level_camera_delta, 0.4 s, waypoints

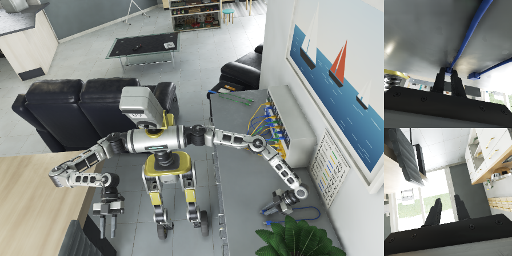R -421 911 425, 2 49 -87, 100 0 2, 30. L 256 1158 624, -71 70 -4, 6 0 -100, 15. Base. Camera 2114, -7 67 74, 99 10 0

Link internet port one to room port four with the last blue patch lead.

R500500500500500500525 L510460500500500500485 B499500500
